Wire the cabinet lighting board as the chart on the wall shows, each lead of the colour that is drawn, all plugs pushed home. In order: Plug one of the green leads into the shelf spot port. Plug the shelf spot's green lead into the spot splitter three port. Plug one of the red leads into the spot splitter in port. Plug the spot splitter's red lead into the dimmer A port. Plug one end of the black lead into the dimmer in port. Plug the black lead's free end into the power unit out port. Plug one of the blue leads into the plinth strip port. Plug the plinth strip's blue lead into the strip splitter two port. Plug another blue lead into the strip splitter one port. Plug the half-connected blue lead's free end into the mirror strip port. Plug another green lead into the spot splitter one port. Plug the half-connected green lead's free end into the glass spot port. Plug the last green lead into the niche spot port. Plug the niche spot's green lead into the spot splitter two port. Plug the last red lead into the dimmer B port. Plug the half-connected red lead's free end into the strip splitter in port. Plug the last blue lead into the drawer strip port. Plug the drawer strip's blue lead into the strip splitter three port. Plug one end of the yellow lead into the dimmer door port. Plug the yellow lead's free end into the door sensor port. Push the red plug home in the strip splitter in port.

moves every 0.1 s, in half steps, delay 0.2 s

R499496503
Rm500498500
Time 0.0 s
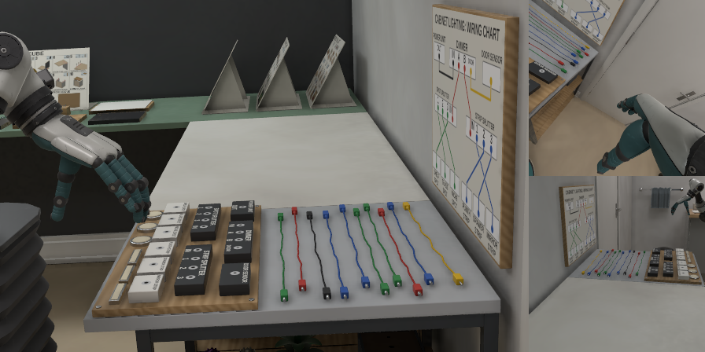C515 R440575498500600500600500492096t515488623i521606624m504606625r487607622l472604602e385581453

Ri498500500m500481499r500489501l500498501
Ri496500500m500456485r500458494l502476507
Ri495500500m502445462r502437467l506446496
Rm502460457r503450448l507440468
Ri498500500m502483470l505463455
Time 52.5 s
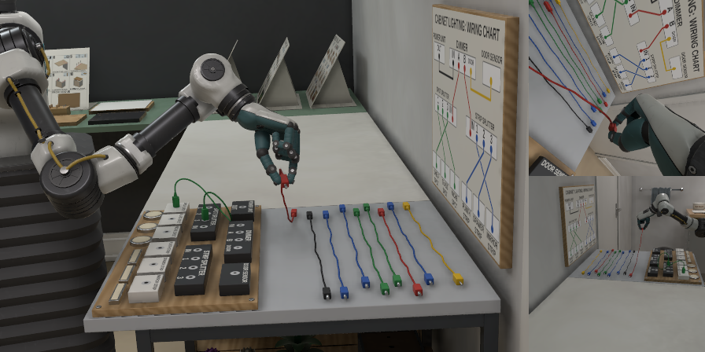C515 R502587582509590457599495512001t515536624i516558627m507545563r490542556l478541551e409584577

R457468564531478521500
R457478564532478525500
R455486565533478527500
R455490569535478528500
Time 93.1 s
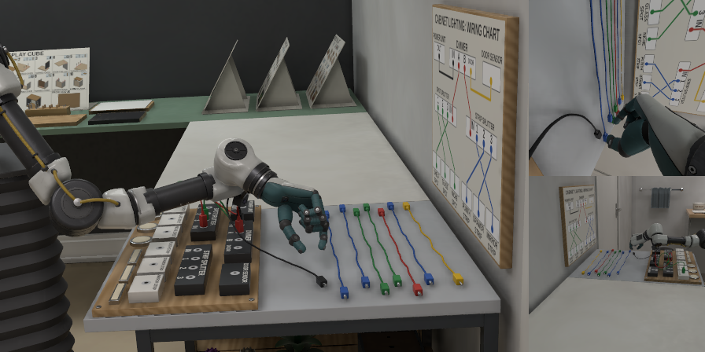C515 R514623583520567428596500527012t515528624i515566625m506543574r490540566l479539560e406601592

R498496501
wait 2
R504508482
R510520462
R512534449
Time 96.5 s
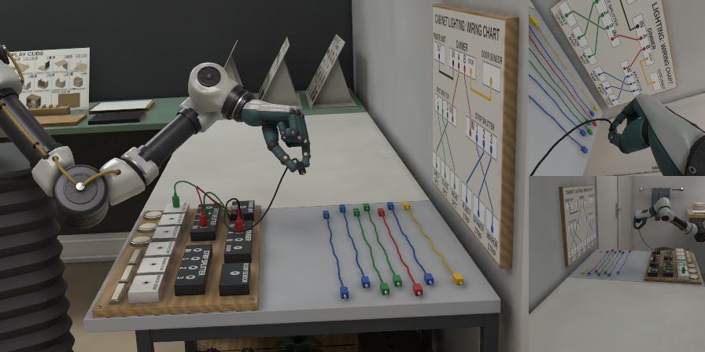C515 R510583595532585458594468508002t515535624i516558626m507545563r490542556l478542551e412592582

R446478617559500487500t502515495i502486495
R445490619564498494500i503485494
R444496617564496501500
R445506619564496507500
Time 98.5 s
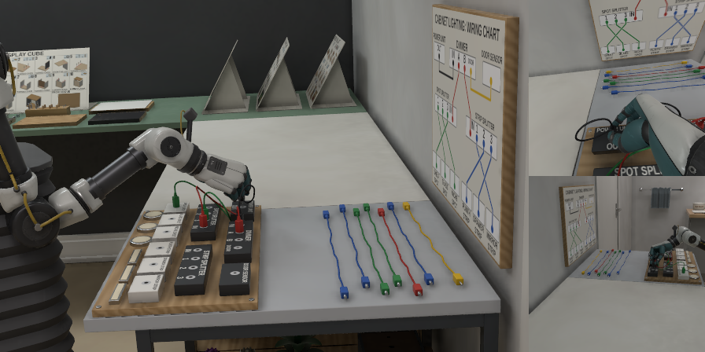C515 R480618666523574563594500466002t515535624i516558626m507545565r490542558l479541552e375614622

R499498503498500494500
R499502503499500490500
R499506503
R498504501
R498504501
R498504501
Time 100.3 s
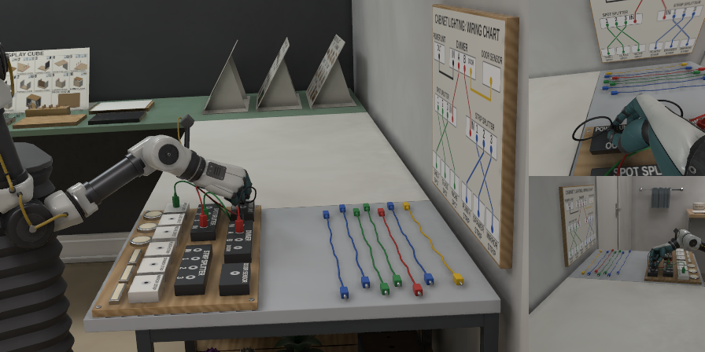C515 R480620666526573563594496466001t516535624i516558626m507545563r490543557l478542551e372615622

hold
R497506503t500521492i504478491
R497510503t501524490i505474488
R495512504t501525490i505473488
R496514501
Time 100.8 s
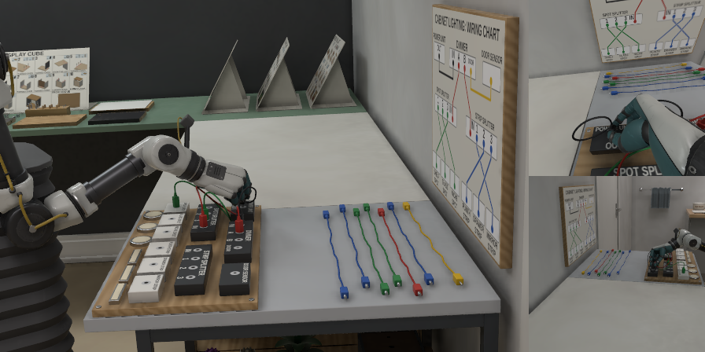C515 R480620666526573563594495466001t516536624i516558626m507545563r490543556l478542551e372615622

R496516501
R496518501
R497522503
R497524503
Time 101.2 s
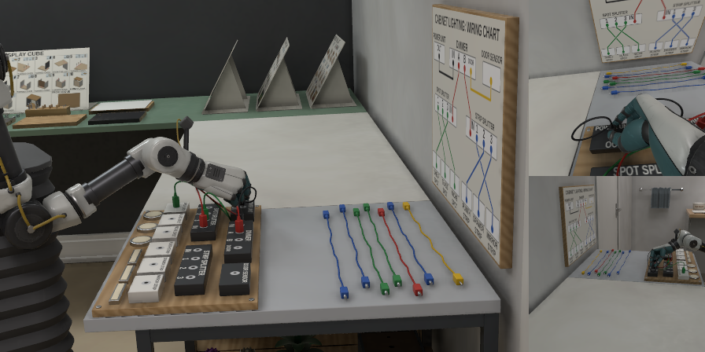C515 R480621666527573563594495466000t517536624i516557626m507545563r490543556l478542551e372615622

R498522505
hold
R496514506
R495514504
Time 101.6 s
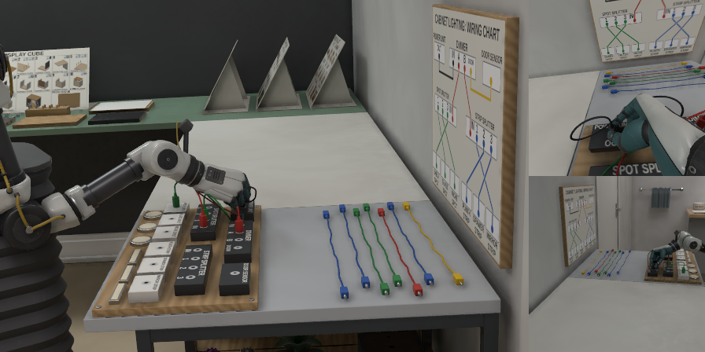C515 R480622666527573563594495466000t517536624i516557626m507545563r490543556l478542551e371615621

hold
R496514501
hold
R497514503
hold
Rt499524489i505473487
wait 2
R496506501t499513496i502486495
R498498501t501500500i500500501
R498496501t500498500i500502500
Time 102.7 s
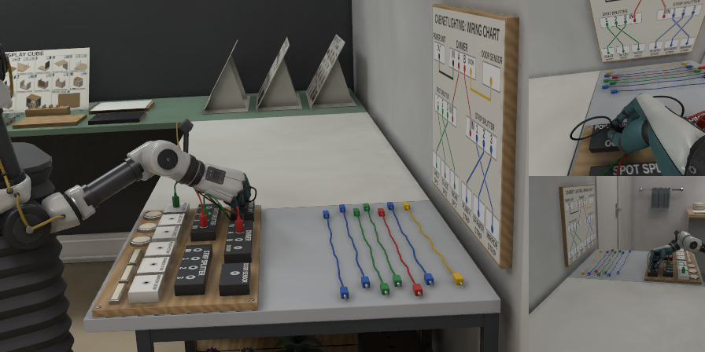C515 R480622666527573563594495466000t517536624i516557626m507545563r490543556l478542551e371615621

Rt500496500i500504499
Rt499492500i499508498m500500502r500499502l500499501
R499494503m500497504r500500504l500500503
Rt499497500i500504500m500499507r500499504l500499503
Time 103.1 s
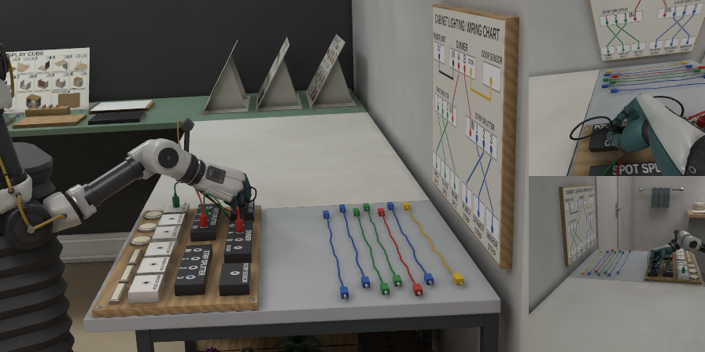C515 R480622666526574563594496466004t517533624i516560626m507545563r490543556l478542551e371615622

R497490499t499500500i500500501m500500504r500497504l501498506
R493470486i500499500m500500503r500498504
R488444472497500499500m499500502r500498503
R490408472491498499500r500500502l500500502
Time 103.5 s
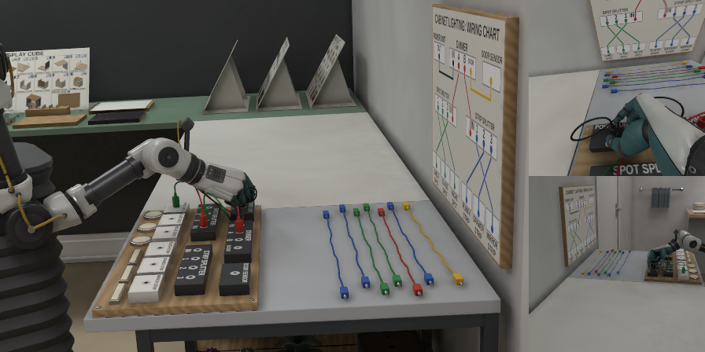C515 R480622666526574563594496466012t516528624i515567626m507543569r490541561l478540555e372615622

R496384476483498500500i500499500m500500502r500500502
R508366476473498497500m500500502
R518364468464498496500m500500502r500500502
R531370451458500496500m500500502
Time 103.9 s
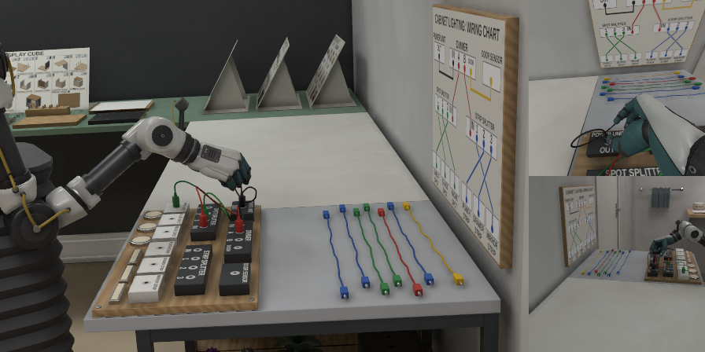C515 R479607661526576559594494467011t515528624i515566625m506543571r490540564l479539559e377614621

R540384433454502497500
R551414410451504498500m500501502
R559442396449506501500
R564472388449508505500
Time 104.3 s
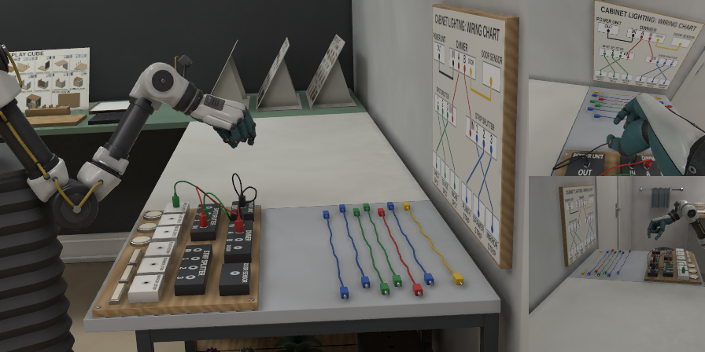C515 R484584651528588538594483470011t515528624i515566625m506543573r490540566l479539559e397607625

R564492388450510509500
R564514388454510514500
R562536393459512517500
R553566409465512515500
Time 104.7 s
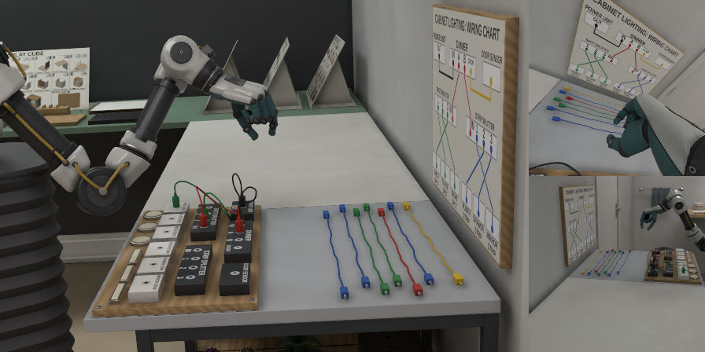C515 R496578630526596507593477472011t515528624i515566625m506544574r490540566l479539559e413598614

R542588428469512513500
R528596448476510509500
R519584464483508506500
R510552481490504501500
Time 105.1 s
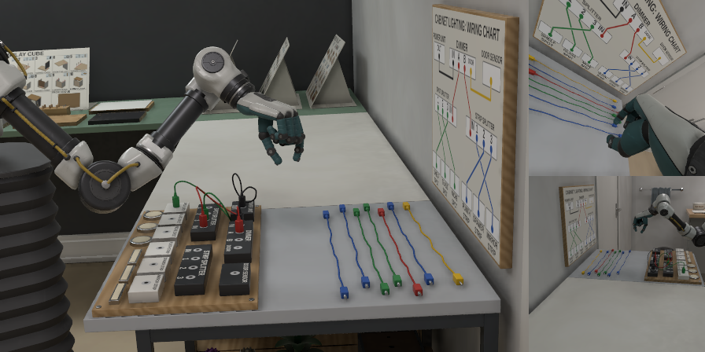C515 R507589610515597482593480470011t515528624i515565625m506544574r490540566l479539559e417595605

R502522493
hold
hold
hold
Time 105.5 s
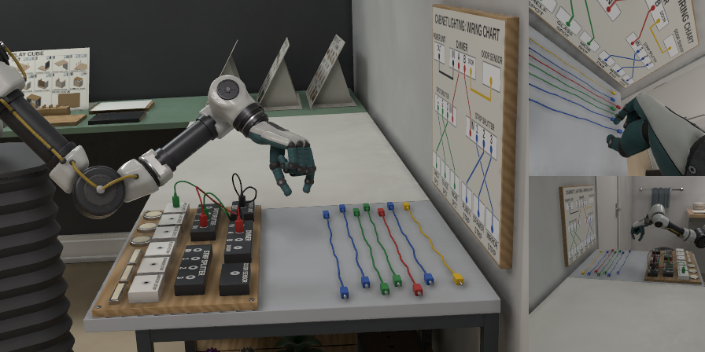C515 R510601605511596473593481469011t515528624i515565625m506544574r490540566l479539559e414597604

hold
R499498503
R497498503 B499499501
R498496505 B499498501
R495494504 B499497501
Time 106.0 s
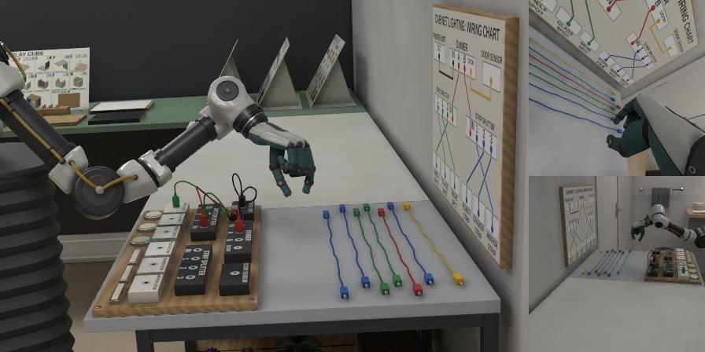C515 R510601605511596473593480469011t515528624i515565625m506544574r490540566l479539559e414597603

R495496504 B498496501
R496496506500502500500 B498495502
R494496506 B498495503
R494496508 B497495503
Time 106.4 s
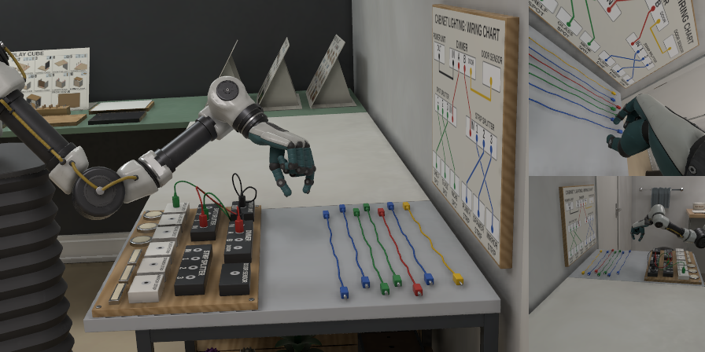C515 R510601605511596473593480469011t515528624i515565625m506544574r490540566l479539559e414597603

R494496508 B497494503
R493494509 B497493503
R494496508500502500500 B497492503
R495498510 B496492504
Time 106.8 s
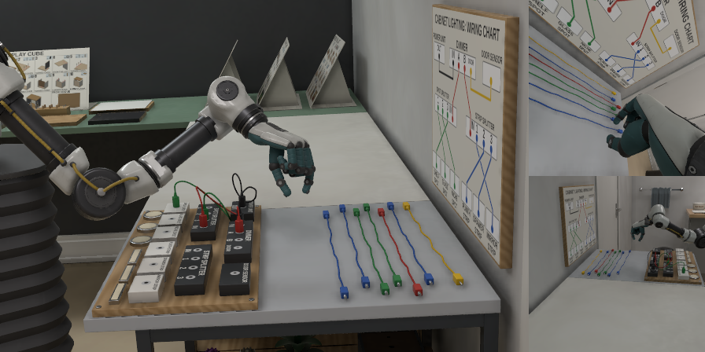C515 R509601605511596473593480469011t515528624i515565625m506544574r490540566l479539559e415597603

R494496513500502500500 B496491504
R492496513500502500500 B495491504
R492496513 B495490505
R491496512500502500500 B495490505
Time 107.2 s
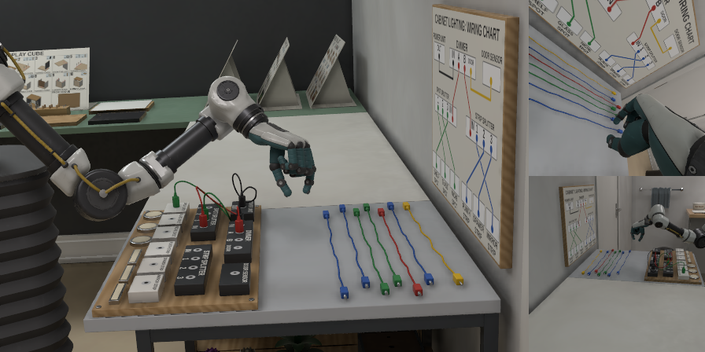C515 R510601605511596473593481469011t515528624i515565625m506544574r490540566l479539559e415598602

R492496513500502500500 B495489505
R493496515500504500500 B495488505
R493496515 B494488506
R493496515 B494488506
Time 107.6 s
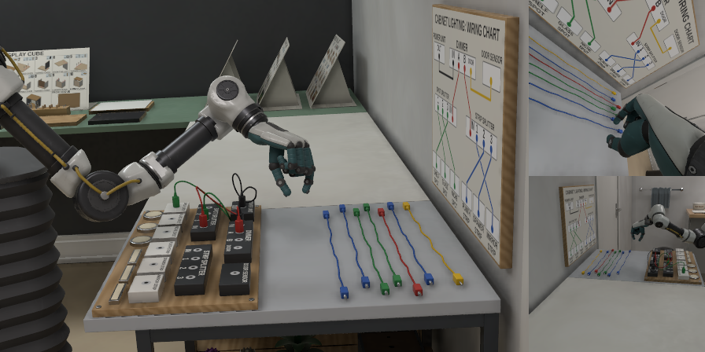C515 R509601605511596473593481469011t515528624i515565625m506544574r490540566l479539559e416598601

R489496517499502498500 B494487506
R489496517499504498500 B494486506
R491498518 B493486507
R491496516 B493486507
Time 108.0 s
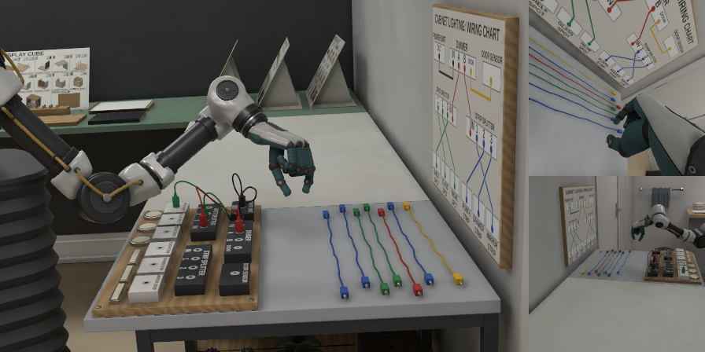C515 R509601605512596473593480469011t515528624i515565625m506544574r490540566l479539559e416598600

R490494519500502500500 B493486507
R490496519500504500500 B493485506
R490496520 B493485507
R490498520500504500500 B493484507
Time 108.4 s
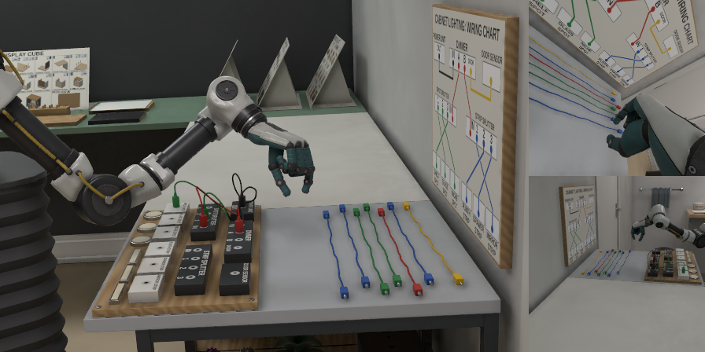C515 R509601605512596473593480469011t515528624i515565625m506544574r490540566l479539559e417599599

R490498519 B493485507
R490496520500504500500 B493484507
R490494519 B493484508
R490496520500504500500 B492484508
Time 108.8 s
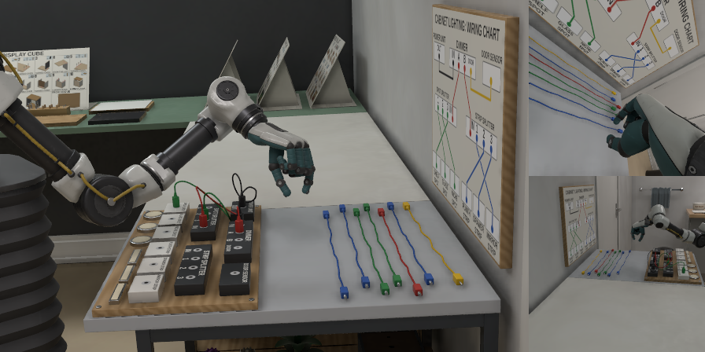C515 R509601605511596473593480469011t515528624i515565625m506544574r490540566l479539559e417599598

R490498519 B492484508
R488496521500504500500 B492483507
R488496521 B492483507
R490496520500504500500 B492484508
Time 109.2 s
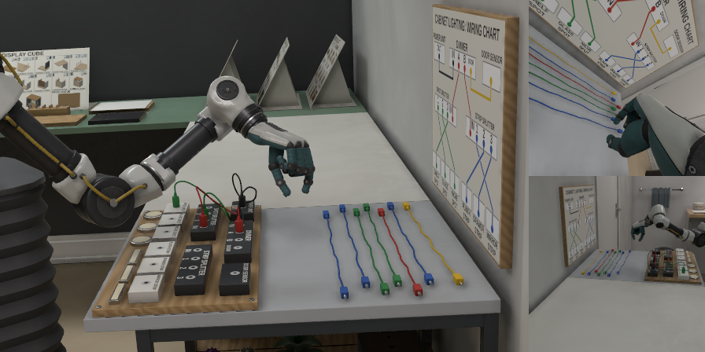C515 R509601605511596473593480469011t515528624i515565625m506544574r490540566l479539559e418598596

R488496521 B493484508
R488496521500504500500 B493484508
R490498520 B492483508
R491496518500504500500 B492484507
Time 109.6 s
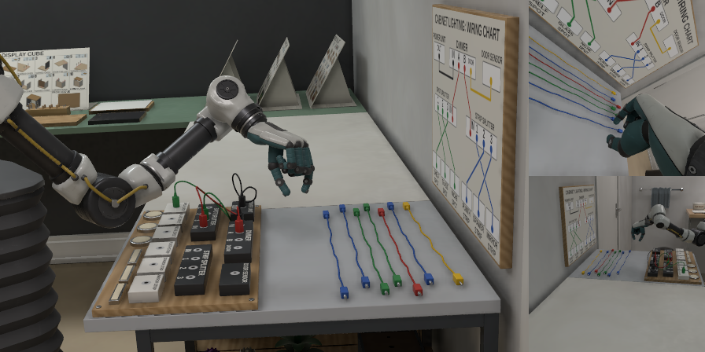C515 R509601605511596473593480469011t515528624i515565625m506544574r490540566l479539559e419598594

R490494519 B492484507
R488496521500504500500 B492484507
R488498521 B493484508
R490498519500504500500 B493484508
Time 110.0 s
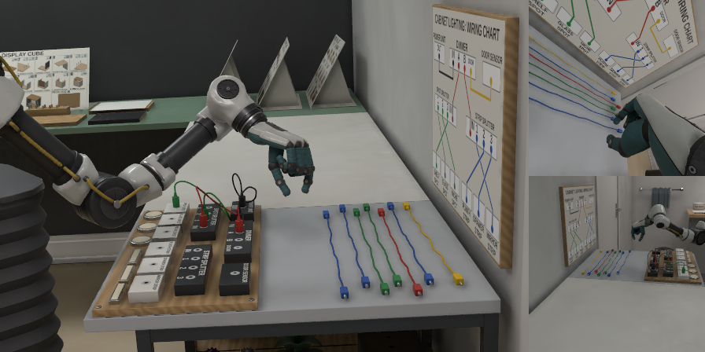C515 R509601605511596473593480469011t515528624i515565625m506544574r490540566l479539559e419597592

R491496518 B493485507
R490496520 B493485507
R490494519499504498500 B493485507
R490496519 B493485507
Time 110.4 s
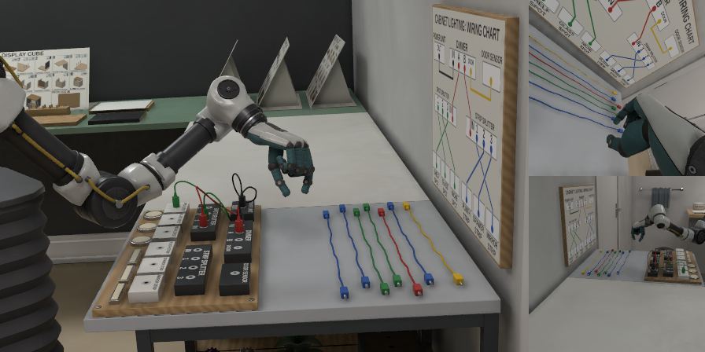C515 R509601605511596473593481469011t515528624i515565625m506544574r490540566l479539559e420596590

R489496517500504500500 B493486506
R491496516 B493486506
R491496516500502500500 B494487506
R491498516502502499500 B494487506
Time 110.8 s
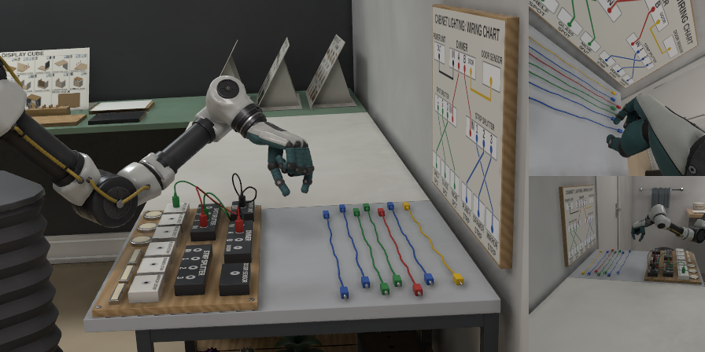C515 R509601605511596473593480469011t515528624i515565625m506544574r490540566l479539559e420595588

R493496515 B494488506
R491496516500502500500 B494488506
R490496514500504500500 B495488506
R492498513 B495489505
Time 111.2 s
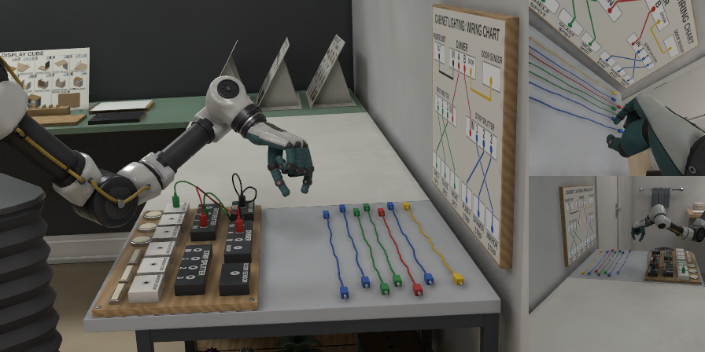C515 R509601606511596474593480469011t515528624i515565625m506544574r490540566l479539559e421594586

R494496513500502500500 B495490505
R492496513 B495490505
R491496512500502500500 B496491504
R493496509 B496491504
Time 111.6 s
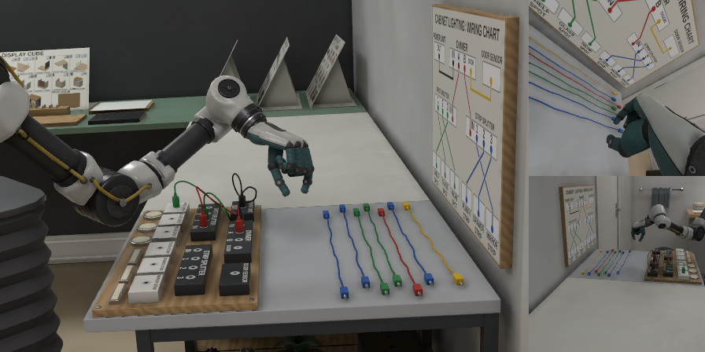C515 R509601606511596473593481469011t515528624i515565625m506544574r490540566l479539559e422593584

R494496508500502500500 B496492504
R493496509 B496492503
R494496508499502498500 B497493503
R493496509 B497494503
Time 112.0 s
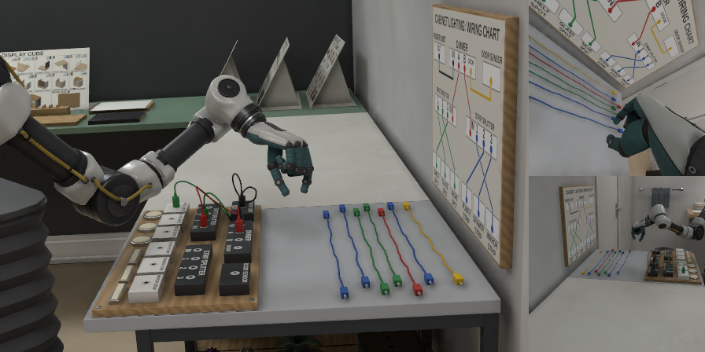C515 R509601606511596473593481469011t515528624i515565625m506544574r490540566l479539559e422592583

R496496508 B497495503
R494496506 B498496502
R495496504 B498496502
R495498504500502500500 B498496501
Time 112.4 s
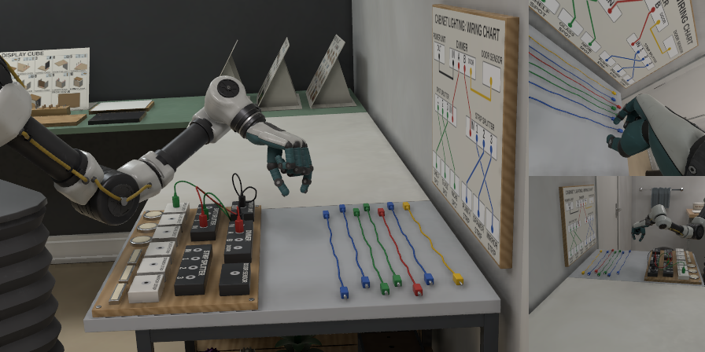C515 R509601606512596473593480469011t515528624i515565625m506544574r490540566l479539559e422592582

R497498503 B499497501
B500498501
R497496503
hold
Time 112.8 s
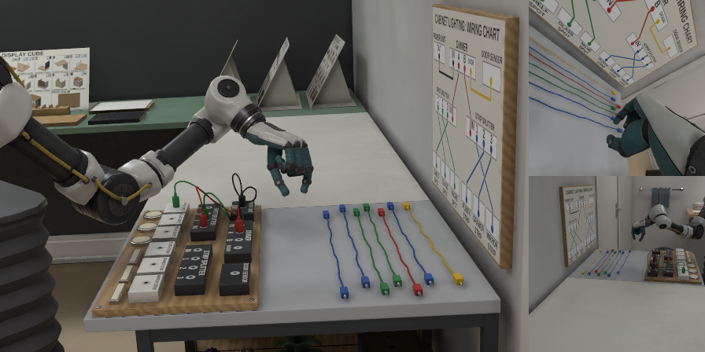C515 R509601605511596473593480469011t515528624i515565625m506544574r490540566l479539559e423591581

hold
hold
hold
hold
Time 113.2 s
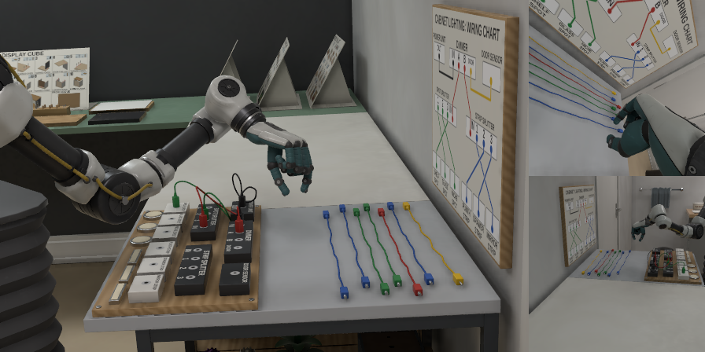C515 R509601606512596473593480469011t515528624i515565625m506544574r490540566l479539559e423591581

R509498478492498503500
R522498454485494505500
R539500425472490510500
R548502409461486516500
R554512400452482521500
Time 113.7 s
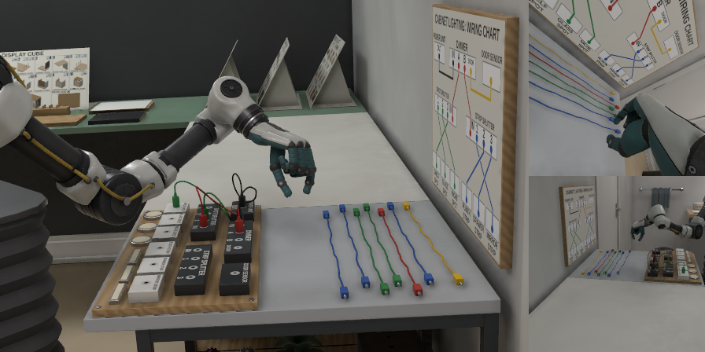C515 R511601602510595469594480471011t515528624i515565625m506544574r490540566l479539559e425592579

R554524400449482524500
R547548411452482526500
R537568430459486523500
R525576451469488520500
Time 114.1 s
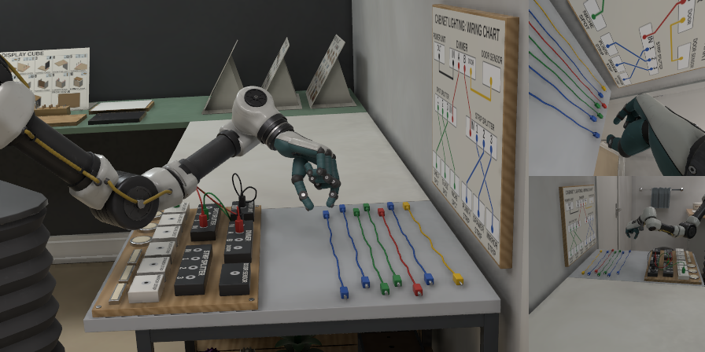C515 R521603583503583444598487486011t515528624i515565625m506544574r490540566l479539559e433592570

R517572464478492514500
R508560480
R501546491496498501500
R497526497
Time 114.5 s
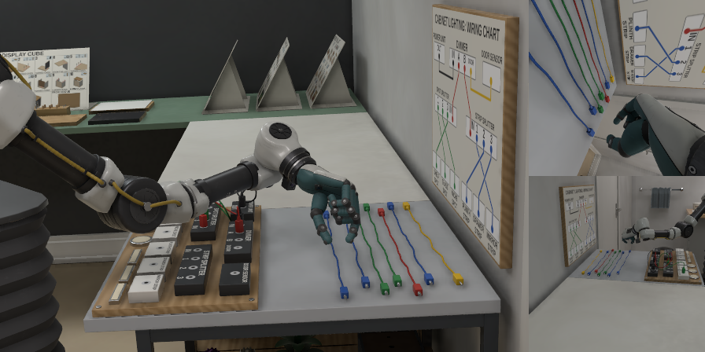C515 R527616571498568427600499496011t515528624i515565625m506544574r490540566l479539559e437592565

hold
hold
R498496501
hold
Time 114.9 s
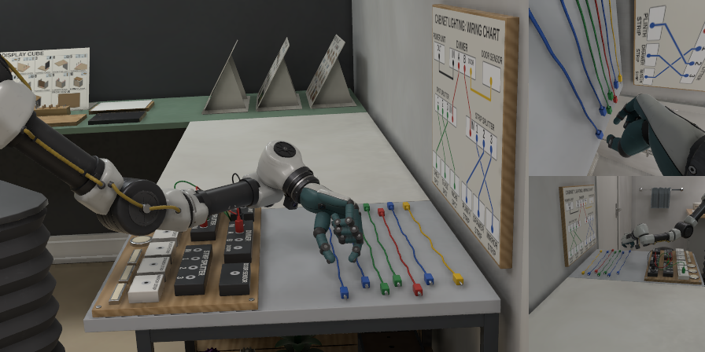C515 R527623570498567426600500497011t515528624i515565625m506544574r490540566l479539559e437593564

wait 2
R497506480
R497520461500498500500
R496534446
R496536453500496500500
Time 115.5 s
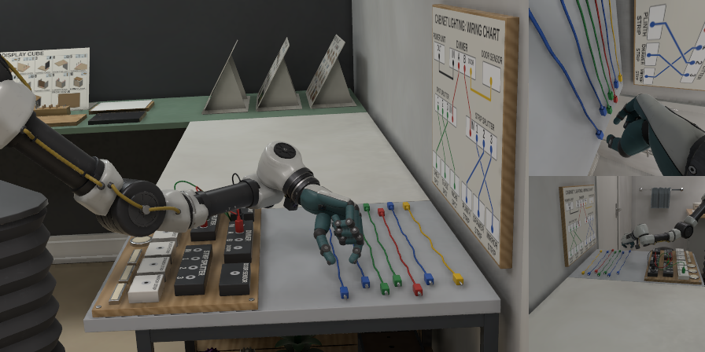C515 R527624568498567426600500497011t515528624i515565625m506544574r490540566l479539559e436593564

R496536465
R495534480
R497520492
Rt499504500i500495500
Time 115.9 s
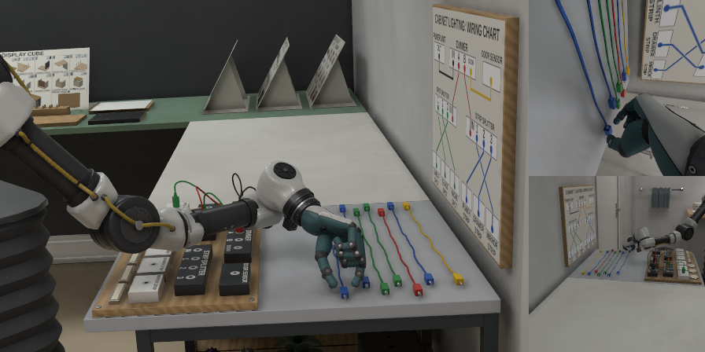C515 R527632560499567426600500499011t515528624i515565625m506544574r490540566l479539559e435598556

R498498501t500504500
Rt500504500i500495500
Rt500504500i501494500
Ri501493500
